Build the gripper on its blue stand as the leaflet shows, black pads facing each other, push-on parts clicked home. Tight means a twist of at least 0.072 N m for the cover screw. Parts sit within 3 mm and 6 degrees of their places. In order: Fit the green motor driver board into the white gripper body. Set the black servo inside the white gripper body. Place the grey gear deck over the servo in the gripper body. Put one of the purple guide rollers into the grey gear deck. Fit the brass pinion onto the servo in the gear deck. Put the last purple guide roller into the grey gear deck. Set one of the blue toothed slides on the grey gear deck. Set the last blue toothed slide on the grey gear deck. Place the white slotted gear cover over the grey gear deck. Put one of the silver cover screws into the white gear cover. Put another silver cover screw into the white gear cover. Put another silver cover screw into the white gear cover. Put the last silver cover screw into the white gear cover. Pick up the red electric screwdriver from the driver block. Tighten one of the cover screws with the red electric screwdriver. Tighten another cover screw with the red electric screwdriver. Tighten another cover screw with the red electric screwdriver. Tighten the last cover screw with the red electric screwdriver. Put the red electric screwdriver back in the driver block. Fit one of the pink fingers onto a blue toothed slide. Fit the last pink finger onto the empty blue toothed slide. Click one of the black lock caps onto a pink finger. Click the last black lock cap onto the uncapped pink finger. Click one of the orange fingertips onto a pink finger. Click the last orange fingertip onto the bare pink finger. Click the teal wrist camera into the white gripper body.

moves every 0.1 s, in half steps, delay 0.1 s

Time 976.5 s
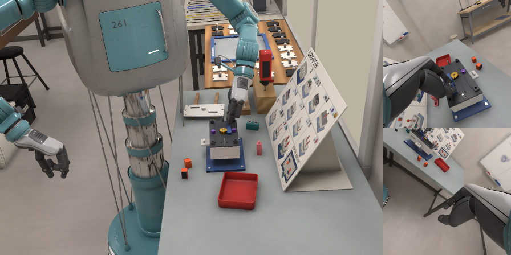C531 R397663478500600500598500480010t515529625i515564625m507544574e327585526 L515672547468594493496505600008t515470624i515437626m506457569e538623646

Lm500500502
Lt500498500m500500502
Li500502500m500501503
Li500501500m500500502
Lm500500502
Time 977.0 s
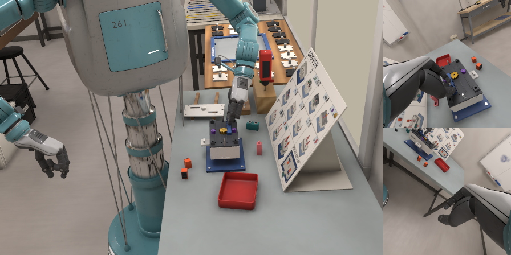C531 R397663478500600500598500480010t515529625i515564625m507544574e327585526 L515672547468594493496505600005t515468624i515438625m507457574e538623646

hold
L499500502
L499500504t500498500i500502500
Lt500496500i500505500
Lt500496500
Lt500496500i500505500
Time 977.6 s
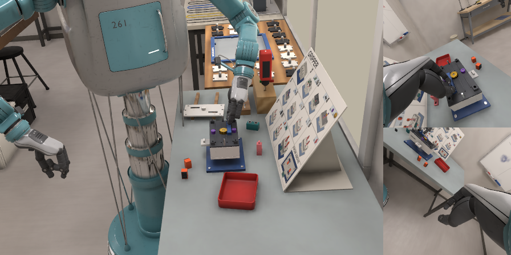C531 R397663478500600500598500480010t515529625i515564625m507544574e327585526 L515672548468594493496505600002t515465624i516441626m507457574e538622647

Lt500496500i501505500
Lt500498500i501505500
Lt501497499i501504499m500500499
Lt501495498i501506497m500500497
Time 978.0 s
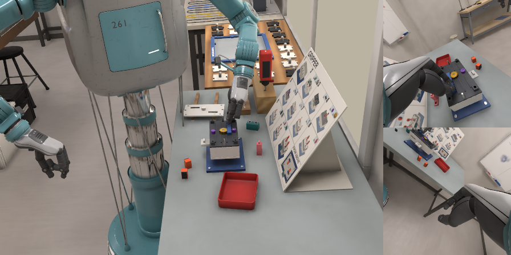C531 R397663478500600500598500480010t515529625i515564625m507544574e327585526 L515672548468594493496505600000t515464625i516444626m507457574e538622647

Lt501494498
Lt501492498i501507498m500500497
Lm500500497
Lt500493498m500500497
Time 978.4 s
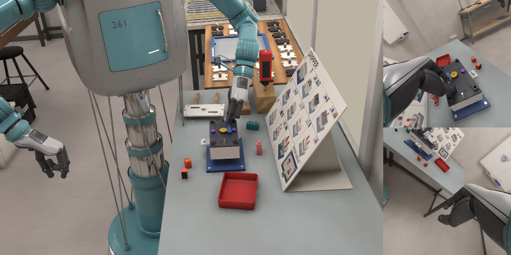C531 R397663478500600500598500480010t515529625i515564625m507544574e327585526 L515672548468594493496505600000t515463624i516445626m507457571e538622647

hold
Lm500500497
L500496500
L500492500
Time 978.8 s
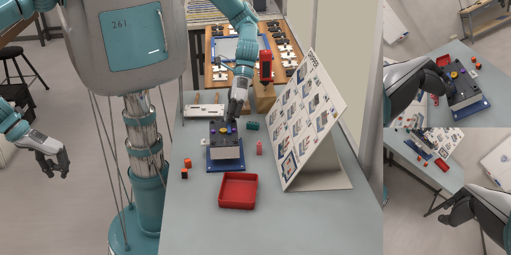C531 R397663478500600500598500480010t515529625i515564625m507544574e327585526 L515672548468594493496505600000t515463624i516445626m507457568e538622647

L500486500t501493498m500499498
L498482501
L501486502
hold
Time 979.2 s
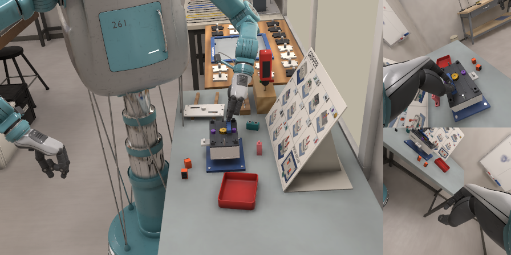C531 R397663478500600500598500480010t515529625i515564625m507544574e327585526 L515669548468594493496505600000t515463624i516445626m507456565e539621647

hold
hold
L504502499500498515500
L508504498499496530500
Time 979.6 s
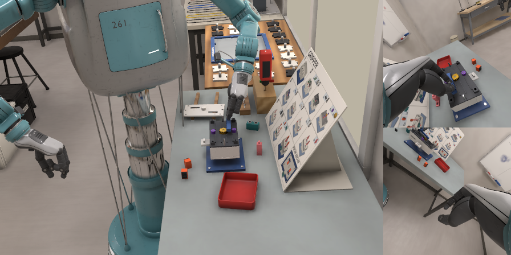C531 R397663478500600500598500480010t515529625i515564625m507544574e327585526 L515669548467594493495505600000t515463624i516445626m507456565e540621647

L511506496499496536500
L511506496497496532500
L508506498498496520500
L502506499
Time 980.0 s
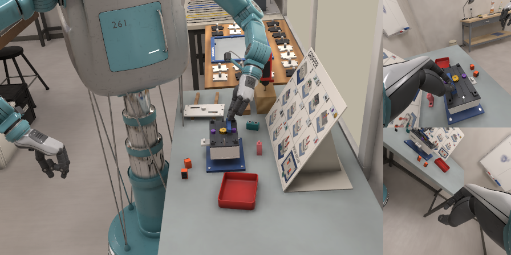C531 R397663478500600500598500480010t515529625i515564625m507544574e327585526 L516670548446584492491504600000t515463624i516445626m507456565e542619646

L502504499
hold
L500500500500500494500
L496500501500500485500
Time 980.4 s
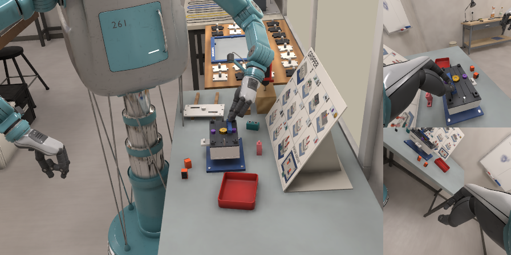C531 R397663478500600500598500480010t515529625i515564625m507544574e327585526 L517670547445583491491505599000t515463624i516445626m507456565e542619646

L496502501
L498504501501502496500
L500506500501502502500
hold
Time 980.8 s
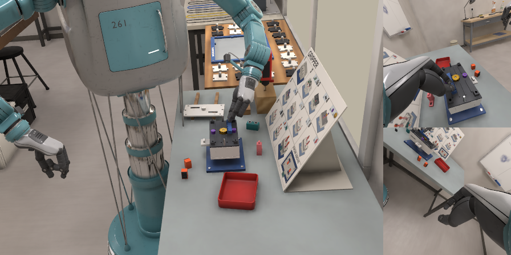C531 R397663478500600500598500480010t515529625i515564625m507544574e327585526 L516671547450586491492505600000t515463624i516445626m507456565e541620646

L498502499
L498502499501500502500
L502502499
L504502501499498498500
